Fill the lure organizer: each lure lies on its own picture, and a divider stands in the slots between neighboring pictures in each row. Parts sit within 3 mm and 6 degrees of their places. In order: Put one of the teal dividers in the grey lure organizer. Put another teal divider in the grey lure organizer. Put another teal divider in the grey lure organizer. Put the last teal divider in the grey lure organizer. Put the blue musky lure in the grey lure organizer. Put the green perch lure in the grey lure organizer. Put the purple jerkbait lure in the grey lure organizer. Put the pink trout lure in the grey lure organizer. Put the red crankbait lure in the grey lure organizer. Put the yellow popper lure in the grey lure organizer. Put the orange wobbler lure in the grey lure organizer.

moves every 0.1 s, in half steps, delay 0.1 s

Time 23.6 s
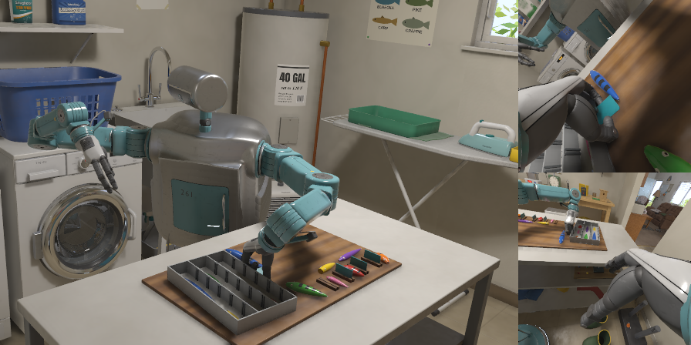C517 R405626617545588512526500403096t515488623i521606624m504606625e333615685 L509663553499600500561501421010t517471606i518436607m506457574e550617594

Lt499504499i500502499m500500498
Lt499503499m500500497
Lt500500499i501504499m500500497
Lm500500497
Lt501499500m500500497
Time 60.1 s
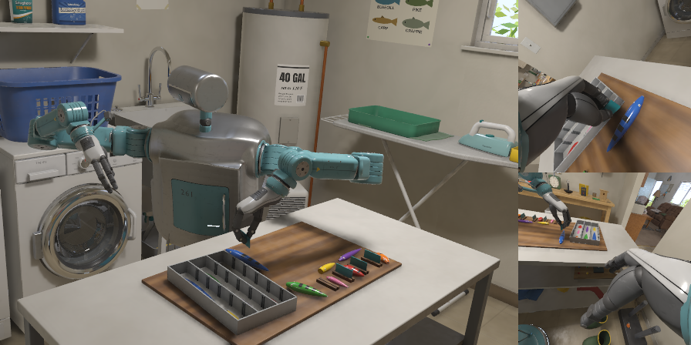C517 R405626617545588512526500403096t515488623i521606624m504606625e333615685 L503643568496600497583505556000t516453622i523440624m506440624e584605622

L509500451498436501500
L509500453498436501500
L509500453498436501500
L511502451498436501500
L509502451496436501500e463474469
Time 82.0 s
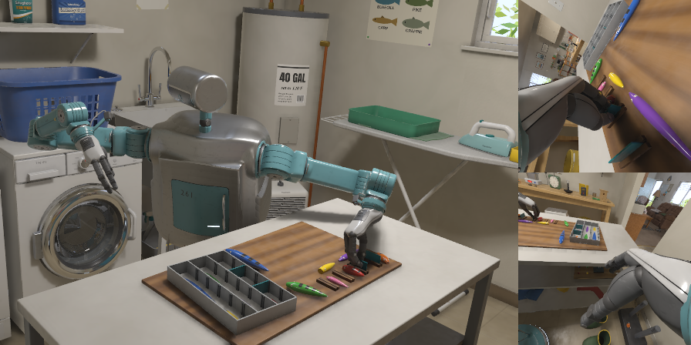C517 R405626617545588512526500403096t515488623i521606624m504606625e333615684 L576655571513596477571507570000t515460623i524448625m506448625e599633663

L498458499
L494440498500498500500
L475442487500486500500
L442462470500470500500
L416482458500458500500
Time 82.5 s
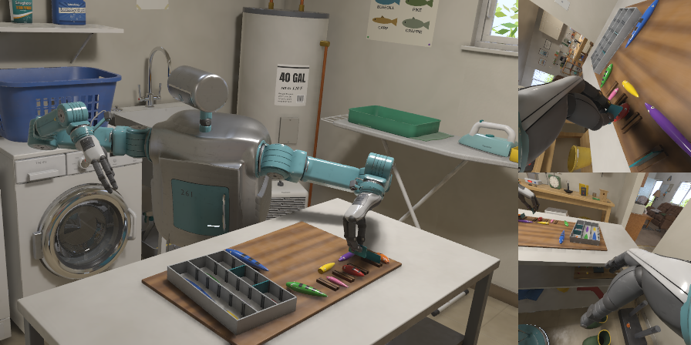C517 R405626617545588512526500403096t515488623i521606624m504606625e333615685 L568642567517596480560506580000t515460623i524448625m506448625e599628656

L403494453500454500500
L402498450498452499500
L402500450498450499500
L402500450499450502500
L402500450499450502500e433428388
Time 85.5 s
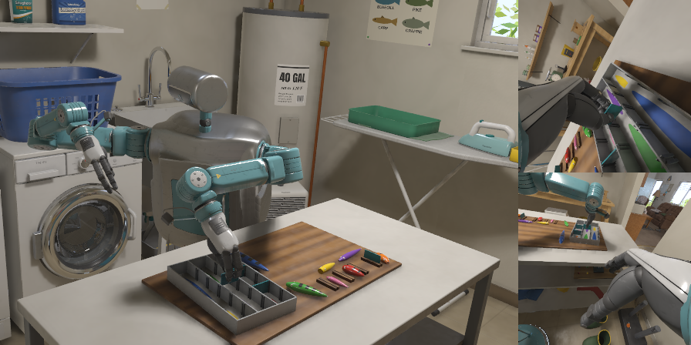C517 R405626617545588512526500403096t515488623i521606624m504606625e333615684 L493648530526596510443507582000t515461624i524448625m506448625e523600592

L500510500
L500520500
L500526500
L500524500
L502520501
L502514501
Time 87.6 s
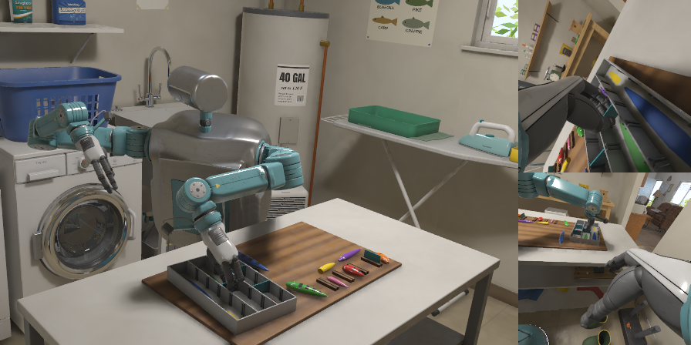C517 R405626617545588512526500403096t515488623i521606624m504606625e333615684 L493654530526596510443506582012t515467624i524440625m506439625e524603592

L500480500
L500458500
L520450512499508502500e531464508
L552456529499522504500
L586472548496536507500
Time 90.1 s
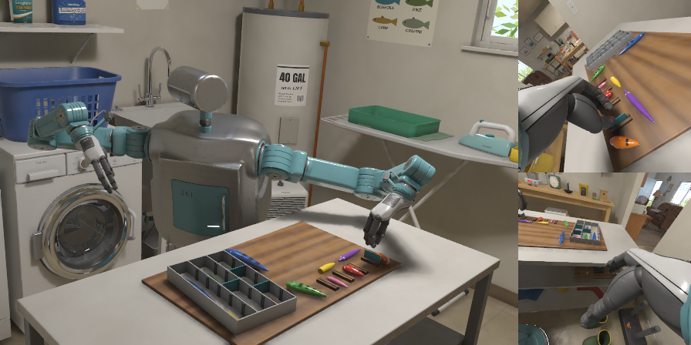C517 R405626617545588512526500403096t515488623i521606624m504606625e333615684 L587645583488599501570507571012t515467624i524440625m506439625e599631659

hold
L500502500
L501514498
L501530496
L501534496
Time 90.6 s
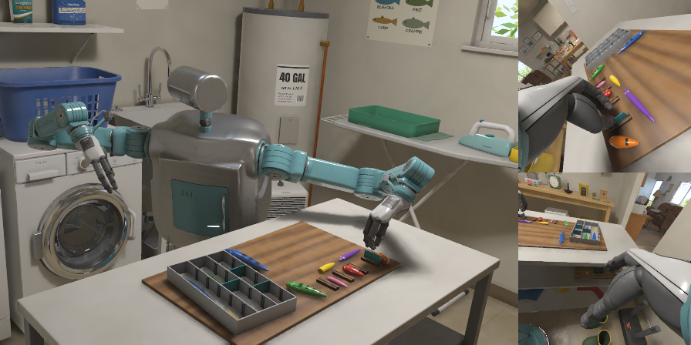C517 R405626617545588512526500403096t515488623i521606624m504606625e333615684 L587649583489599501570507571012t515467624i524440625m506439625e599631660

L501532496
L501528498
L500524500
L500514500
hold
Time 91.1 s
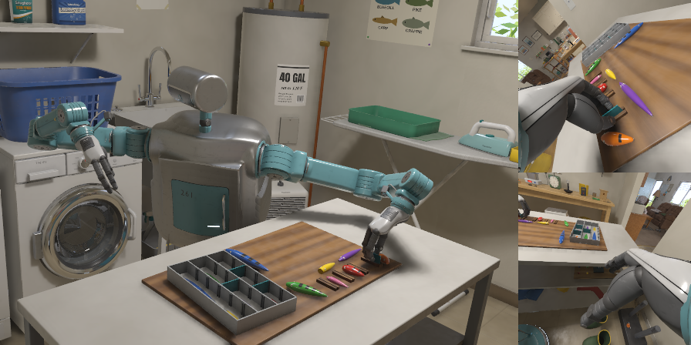C517 R405626617545588512526500403096t515488623i521606624m504606625e333615684 L588655582489599501570507571012t515467624i524440625m506439625e599632662

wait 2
Lt500496500i500504500m500505500
hold
Li500505500m500505500
Lt500497500i500505500m500505500
Lt500497500i500505500m500505500
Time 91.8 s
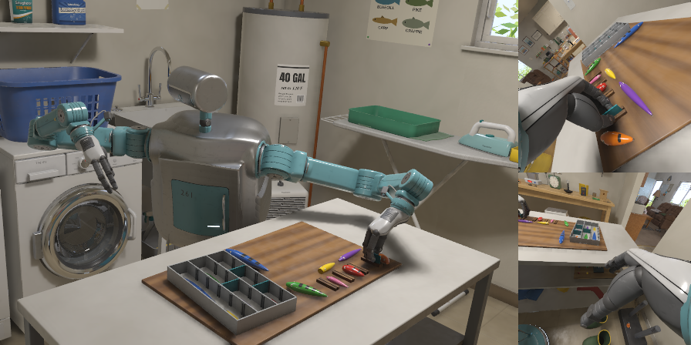C517 R405626617545588512526500403096t515488623i521606624m504606625e333615684 L588655582489599501570507571004t515463624i524444625m506444625e599632662

Li500505500m500505500
Lt500500501i500503500m500501500
Lt501496499i499502499m500502499
Lt501490496i498503498m500503497
Lt502487495i498504498m499505497
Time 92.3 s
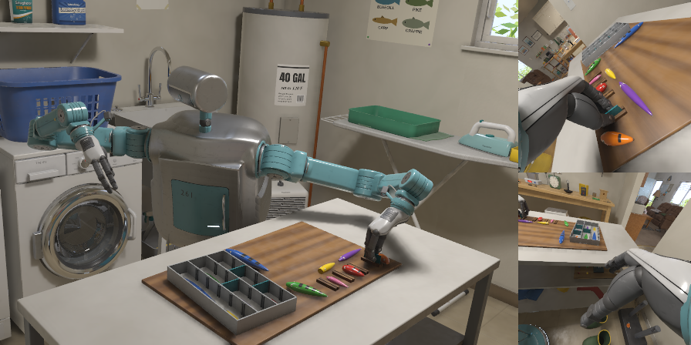C517 R405626617545588512526500403096t515488623i521606624m504606625e333615684 L588655582489599501570507571000t515462625i524448626m506448626e599632662

Li499505498
Lt501489496i499506497m499506497
hold
Li499506498
hold
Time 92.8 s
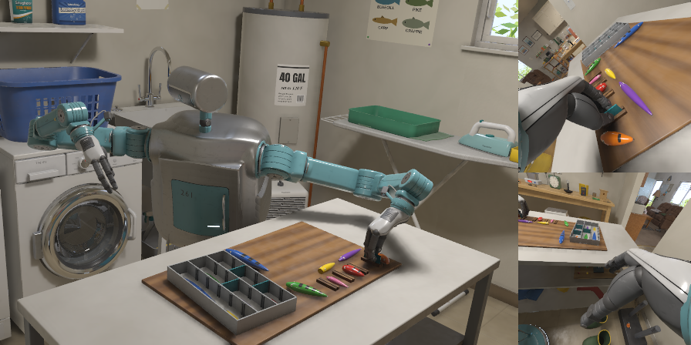C517 R405626617545588512526500403096t515488623i521606624m504606625e333615684 L588655582489599501570507571000t515460624i524448625m506448625e599632662

hold
hold
hold
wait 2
L500492500
L500476500
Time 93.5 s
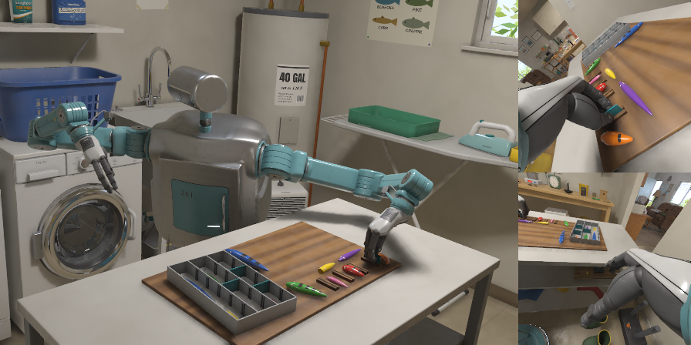C517 R405626617545588512526500403096t515488623i521606624m504606625e333615684 L588654582489599501570507571000t515460624i524448625m506448625e599632662

L496456499
L493438496500498500500
L474440481500488500500
L445462460500474500500e499490475
L420484443500466500500
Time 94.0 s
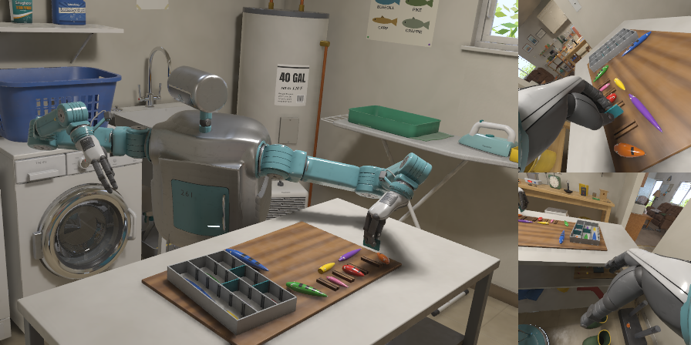C517 R405626617545588512526500403096t515488623i521606624m504606625e333615684 L582642578489599500563507577000t515461624i524448625m506448625e599629657

L411494438500462500500
L409500438500462500500
L408502435499460502500
L408502435498460501500
L408502435498460499500
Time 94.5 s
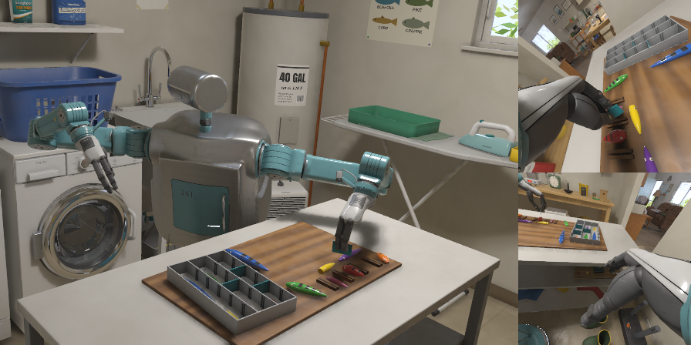C517 R405626617545588512526500403096t515488623i521606624m504606625e333615684 L558642561490599497532506594000t515461624i524448625m506448625e598621647

L408502435500460500500
L408502435499460502500
L410500436498462501500e456450411
L409500438498462501500e442446409
L409500438500460500500e427448410
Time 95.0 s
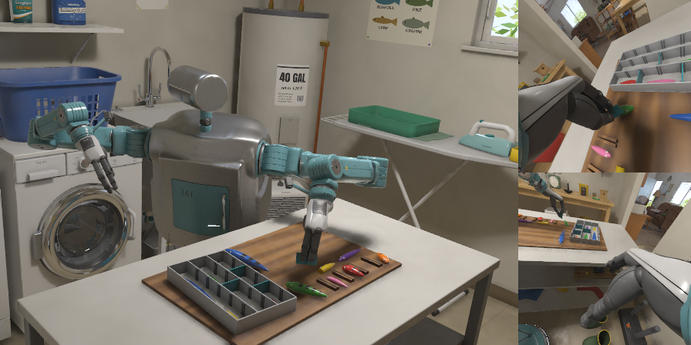C517 R405626617545588512526500403096t515488623i521606624m504606625e333614685 L534642544492599493498507600000t515461624i524448625m506448625e587608625

L410502436500460500500e413452408
L408500433498460499500e403458413
L408496435498460501500e390464418
L409498438498460501500
L409502438500460500500
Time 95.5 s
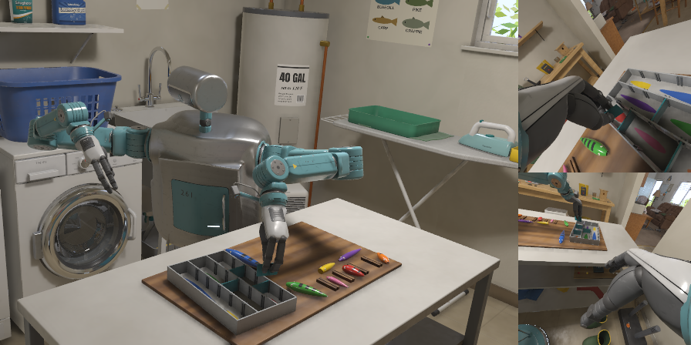C517 R405626617545588512526500403096t515488623i521606624m504606625e333615684 L510642527494599491462507592000t515461624i524448625m506448625e560598602

L411500438500462500500
L416500444498466499500
L434504455498472499500
L457512469498480499500
L476514483498490499500
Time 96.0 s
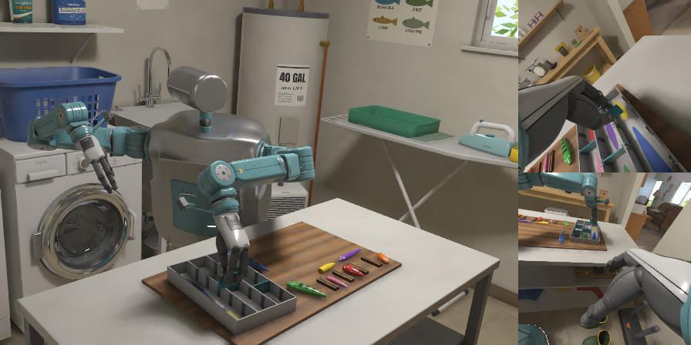C517 R405626617545588512526500403096t515488623i521606624m504606625e333615684 L491643514498599490437507577000t515461624i524448625m506448625e527599593

hold
hold
hold
L502508499501496504500
L502514499502494507500
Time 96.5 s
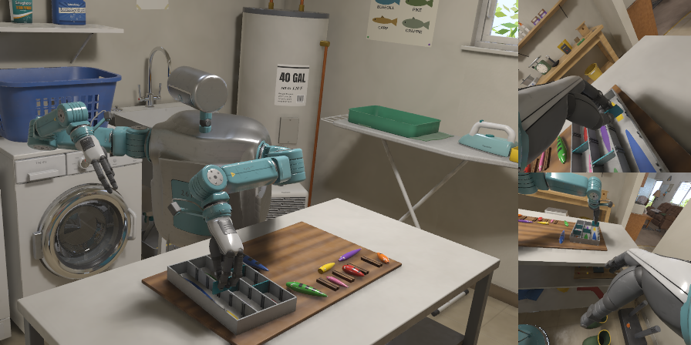C517 R405626617545588512526500403096t515488623i521606624m504606625e333615684 L490644513497599489436506576000t515461624i524448625m506448625e525601592

L502516499
L501512498
L500512500
L500510500
L500506500
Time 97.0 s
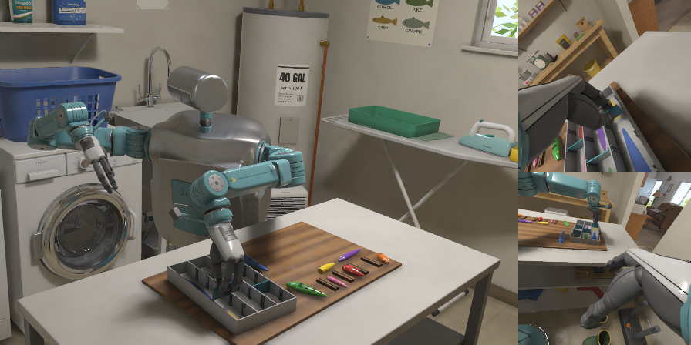C517 R405626617545588512526500403096t515488623i521606624m504606625e333615684 L490648513495599490435505575000t515461624i524448625m506448625e525602592

hold
Li498506497m500505498
hold
hold
L500510500e498498499
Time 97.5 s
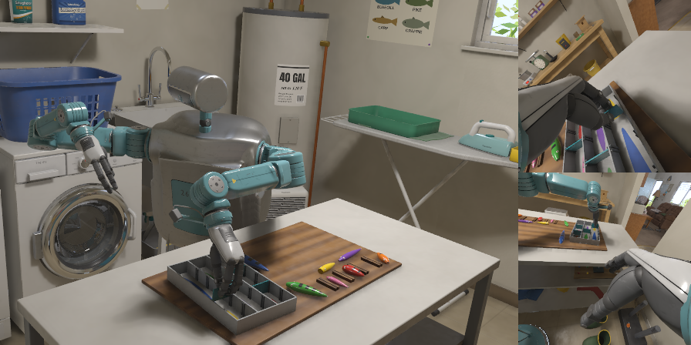C517 R405626617545588512526500403096t515488623i521606624m504606625e333615684 L490648513495599490434505575000t515461624i524449625m506448625e525603592

L500520500e500502500
L500526500
L500526500
L500520500
L500512500
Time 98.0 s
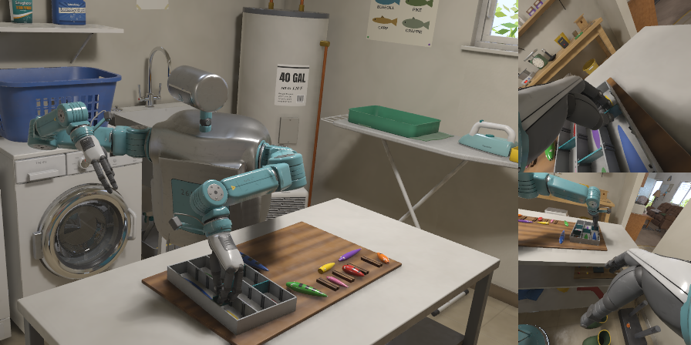C517 R405626617545588512526500403096t515488623i521606624m504606625e333615685 L490654513495599490435505575000t515461624i524449625m506448625e526604592

L500506500
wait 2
Lt501491497i498504498m500504498
Lt500497499i499501499m500501499
Lt500501500i500499500m500499500
Lt500501500i501499500m500499500
Lt500502500i501498500m500498500
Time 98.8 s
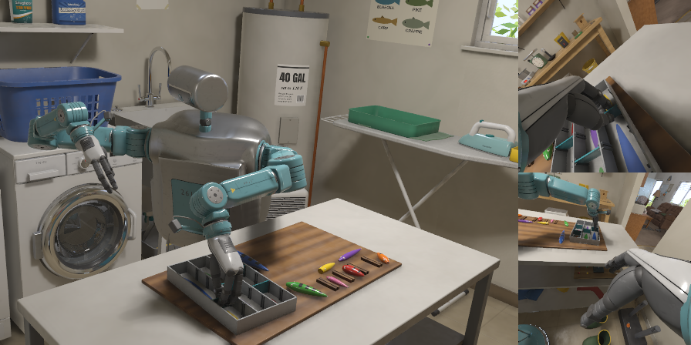C517 R405626617545588512526500403096t515488623i521606624m504606625e333615685 L490654513495599490435505575000t515462624i524447625m507447625e526605591

Lt500502500i500498500m500497500
Lt500506500i500493500m500493500
Lt500510500i500489500m500488500
Li500490500
hold
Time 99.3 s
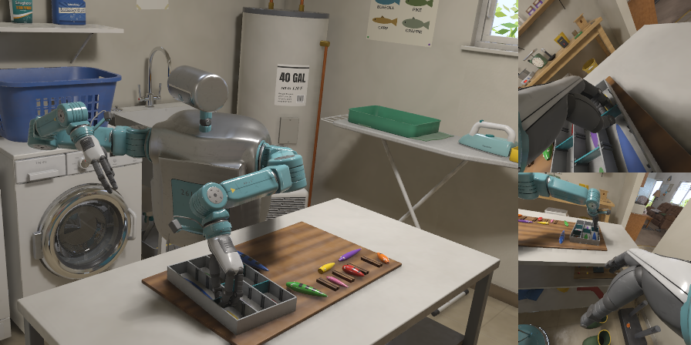C517 R405626617545588512526500403096t515488623i521606624m504606625e333615685 L490654513495599490435505575019t514471624i524437625m507436625e526605591

Li500497500
Li500498501
Lt501500501
L500496500
L500490500
L500468500
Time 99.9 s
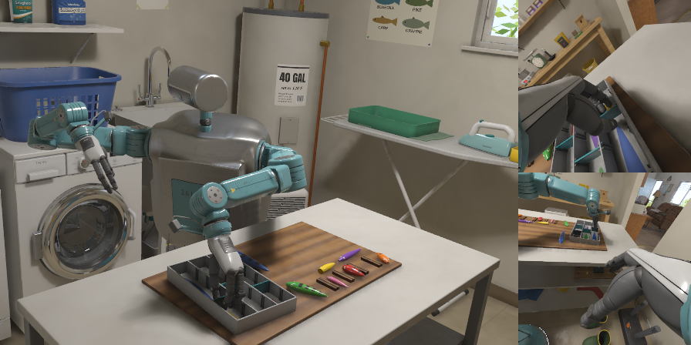C517 R405626617545588512526500403096t515488623i521606624m504606625e333615685 L490654513495599490435505575025t515473625i524433626m507434625e526604591

L501450502502502501500
L513448522502520501500
L525460544502540499500
L535478561503554497500e623478529
L537494570503562497500e626488539
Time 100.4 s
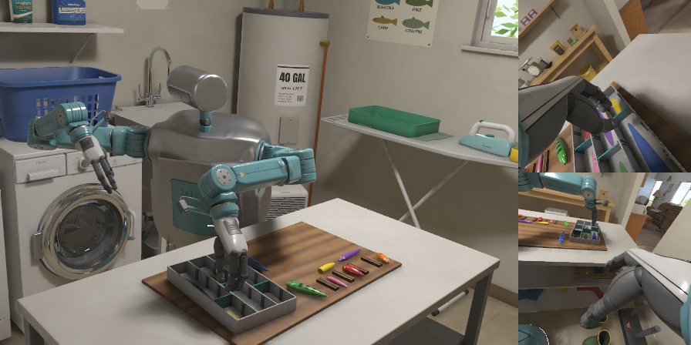C517 R405626617545588512526500403096t515488623i521606624m504606625e333615685 L495643521494600493455504589024t515473625i524433626m507433625e542598595

L535502576503566497500e620498545
L537502577503566497500
L538500575504566495500
L538500575504568495500
L538502575502568494500
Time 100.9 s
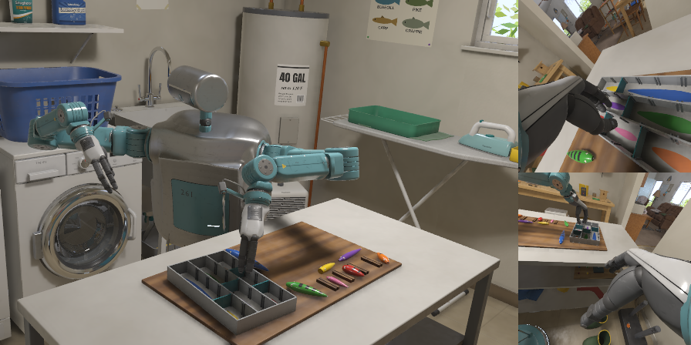C517 R405626617545588512526500403096t515488623i521606624m504606625e333615685 L504643541496600497513503599024t515473625i524433626m507433625e570601608

L538502575501566496500
L534500572501562496500
L532502565501556496500
L525508552501546496500
L517516536501532498500
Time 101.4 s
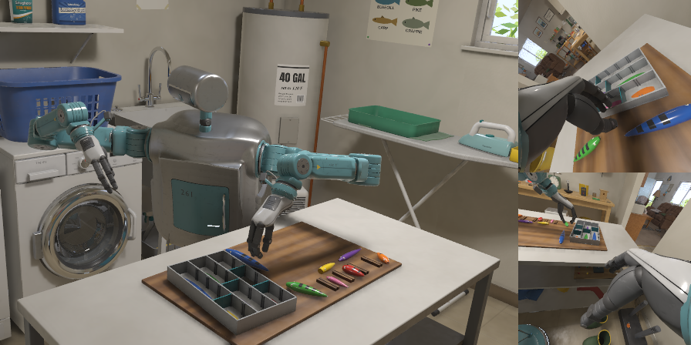C517 R405626617545588512526500403096t515488623i521606624m504606625e333615685 L513643558499600498561502579024t515473625i524433626m507433625e585608622

L509522519500518500500
L502524507502506501500
hold
L500506500
hold
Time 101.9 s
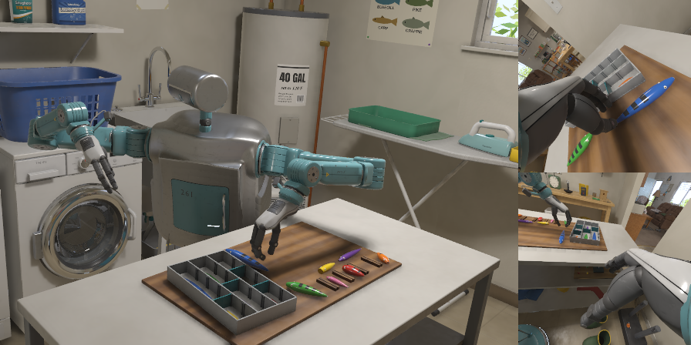C517 R405626617545588512526500403096t515488623i521606624m504606625e333615685 L515648561499600499567502574024t515473625i524433626m507433625e587611624

hold
hold
L499518498
L499536498500502500500
L500544500
L500538500
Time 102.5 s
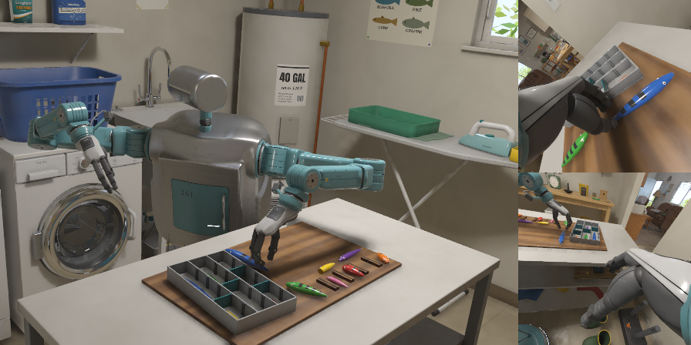C517 R405626617545588512526500403096t515488623i521606624m504606625e333615685 L514654561499600499567502574024t515473625i524433626m507433625e587612624

L500530500
L500520500
L500512500
Le500492500
hold
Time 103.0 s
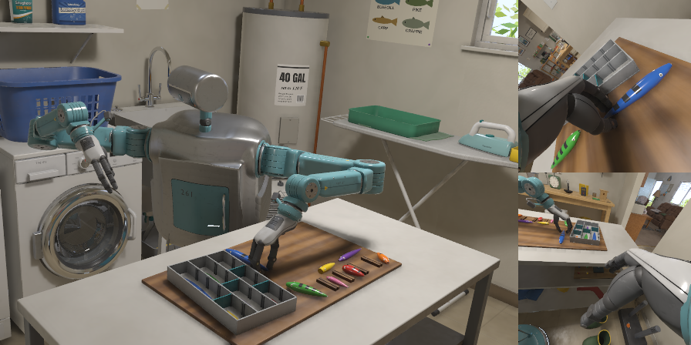C517 R405626617545588512526500403096t515488623i521606624m504606625e333615685 L514658561499600499568502574024t515473625i524433626m507433625e587613624

hold
hold
Lt500494500i500506500m500505500
L500504500
Li500506500m500505500
Lt500493499i499507499m500505500
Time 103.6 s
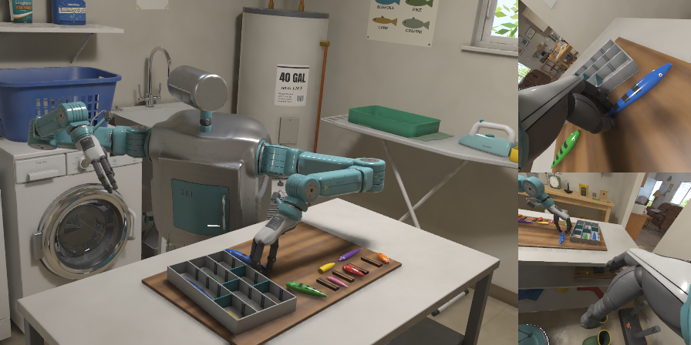C517 R405626617545588512526500403096t515488623i521606624m504606625e333615685 L514658561499600499568502574017t515470625i524439626m507438625e587612624

Lt500493499i500506500m500505500
Lt500493499i500506500m500505500
Lt500494500m500505500
Lt500499500i499500500m500505500
Li499499499m500503500
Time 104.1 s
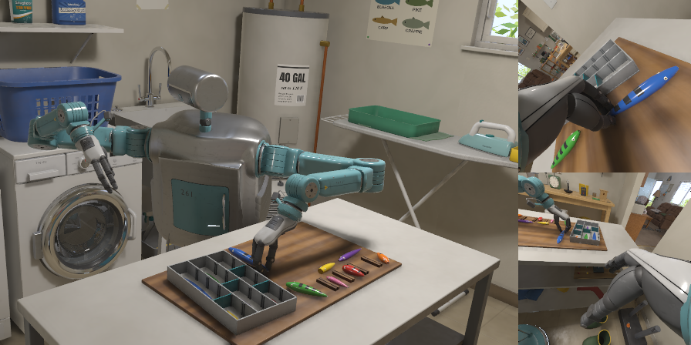C517 R405626617545588512526500403096t515488623i521606624m504606625e333615685 L514658561499600499568502574007t515467625i524444626m507445626e587612624

Lt501493498i499505499m499502499
Lt501489497i499507498m499502498
Lt501486496i499509498m499504498
Lm500504498
hold
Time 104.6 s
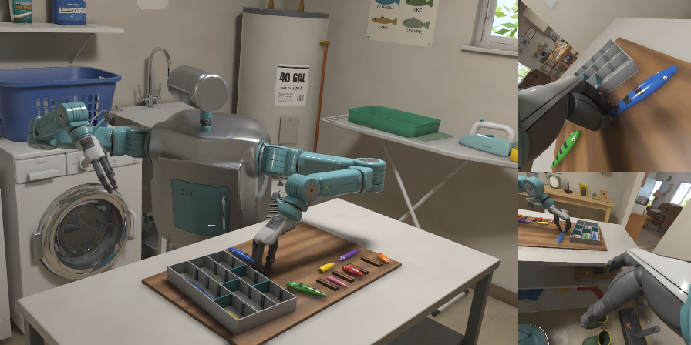C517 R405626617545588512526500403096t515488623i521606624m504606625e333615685 L514658561499600499567502574005t515466625i524445626m506445625e587612624

hold
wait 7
L500496500
L500480500
L500468500t501488497i498506498
L500464500t501490497i498505498m499503498
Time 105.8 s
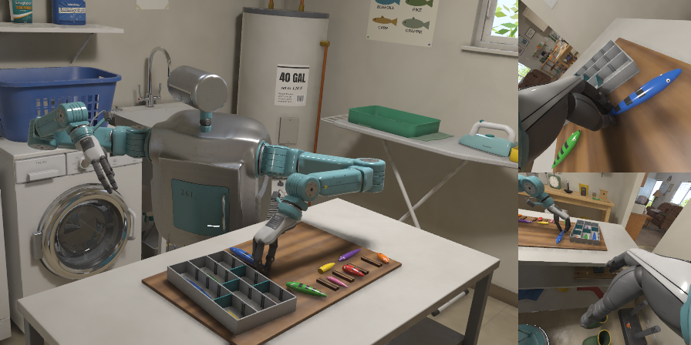C517 R405626617545588512526500403096t515488623i521606624m504606625e333615685 L514654561499600499567502574005t515465625i524445626m507445625e587612624

L500472500
hold
Li499506498m500503499
hold
hold
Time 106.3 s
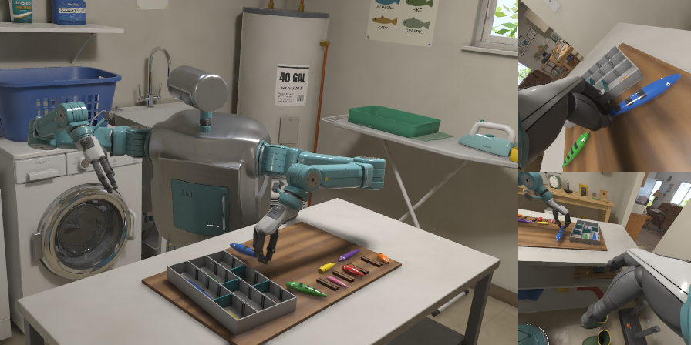C517 R405626617545588512526500403096t515488623i521606624m504606625e333615685 L514651561499600499567502574005t514465625i524445626m506445625e587611624

L499474498
L492450490499502498500
L474442466495504495500
L454452440493506494500
L438472417492508492500e428462429
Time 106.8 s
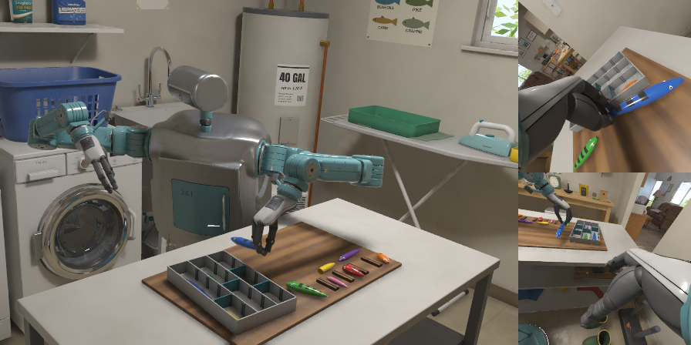C517 R405626617545588512526500403096t515488623i521606624m504606625e333615685 L511641556501600497569502572005t514465625i524445626m506445625e581606617

L429490404489510489500e414468427
L424498398487510488500t502489497i498507498m500505498e404478428
L426502401488510491500t502488496i498507497e400486435
L435502412488508491500t502487496i498508497e406490449
L445502427488508492500
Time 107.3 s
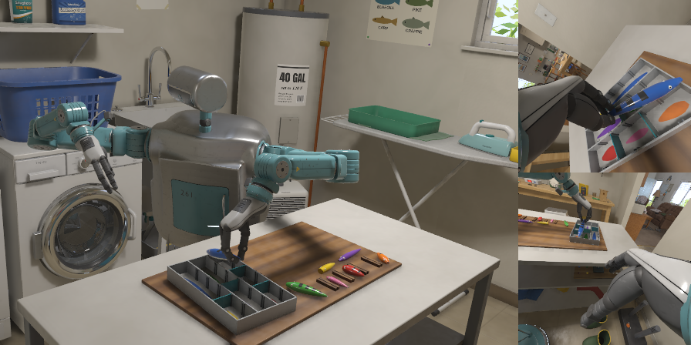C517 R405626617545588512526500403096t515488623i521606624m504606625e333615684 L491639528510599487576501565005t514465625i524445626m507445625e556600600

L459502445491506495500
L473502462495504496500
L487500478
Lt502489497i499506498
L500500500498500499500t502491497m499504498
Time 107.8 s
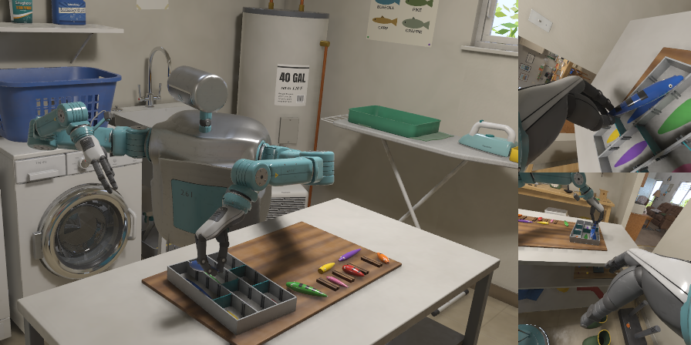C517 R405626617545588512526500403096t515488623i521606624m504606625e333615684 L485639520513598483578501563005t514465625i524445626m507445625e545601595

hold
hold
L503512497509486511500m500503499
L505524495519474522500
L505532495516478519500
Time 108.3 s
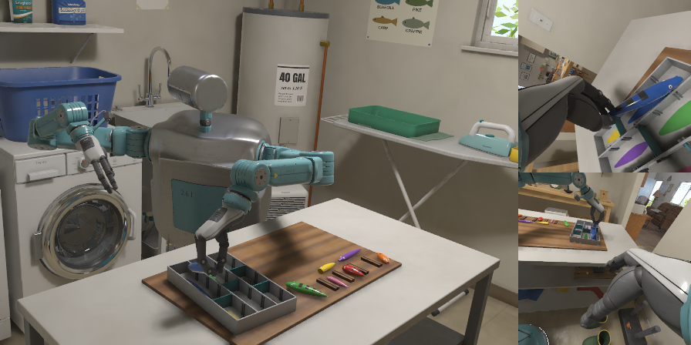C517 R405626617545588512526500403096t515488623i521606624m504606625e333615685 L485641519509599487573502568005t515465624i525445626m506445625e545602595

L501530498508490508500
L500528500
L500526500
L500522500
L500516500
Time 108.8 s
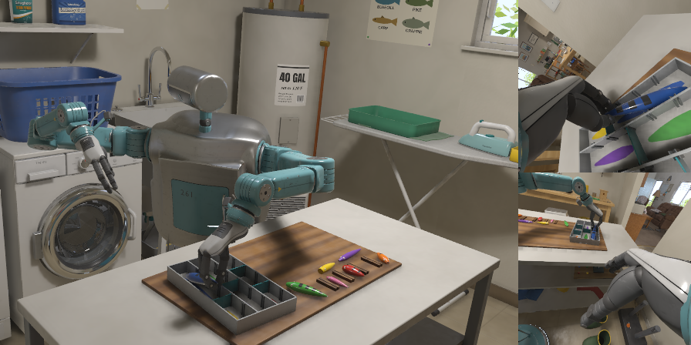C517 R405626617545588512526500403096t515488623i521606624m504606625e333615685 L485648519504600493568503573004t515464624i525445626m506445626e546606594

L500508500
hold
hold
L500500500500492500500e499488502
L499500502500484500500
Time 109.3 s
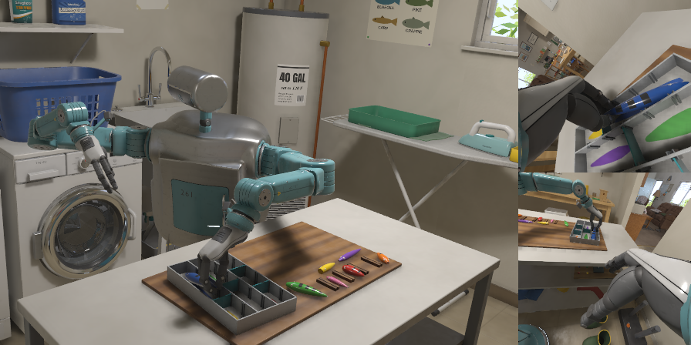C517 R405626617545588512526500403096t515488623i521606624m504606625e333615685 L485650519504600493567502574004t515464624i525446626m507445626e546606595

hold
L498500499500496500500t502493499m500504498
hold
L500500500
hold
